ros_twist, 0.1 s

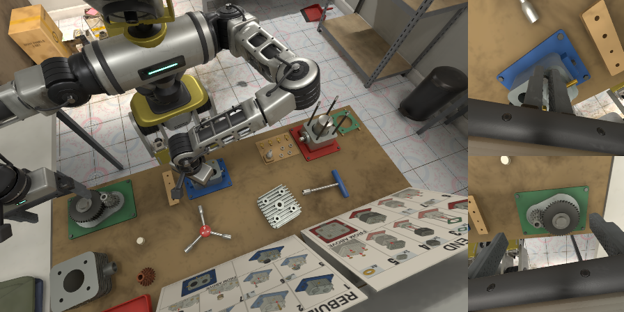R 283 -349 225, 0 0 -100, 0 -100 0, 110. L 319 -39 83, 0 0 -100, -83 -55 0, 9. Base. Camera 590 -49 736, -40 21 -89, 47 88 -1

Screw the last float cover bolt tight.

right_twist: {linear: {x: 0.000, y: 0.000, z: 0.000}, angular: {x: 0.00, y: 0.00, z: 0.00}}
right_gripper: {position: 0.110}
left_twist: {linear: {x: 0.000, y: 0.000, z: 0.000}, angular: {x: -0.01, y: 0.04, z: -0.24}}
left_gripper: {position: 0.006}
cmd_vel: {linear: {x: 0.000, y: 0.000}, angular: {z: 0.00}}
